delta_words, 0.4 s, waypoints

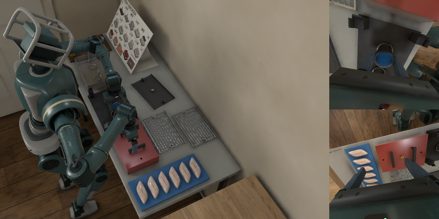R -118 1289 863, 0 100 0, -46 0 89, 110. L -217 1443 1183, 0 100 1, -88 1 -47, 49. Base. Camera 2319, 2 78 63, 100 -3 0

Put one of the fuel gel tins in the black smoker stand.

R right 0 L down 12 tipaway 0 close 5 B500500500
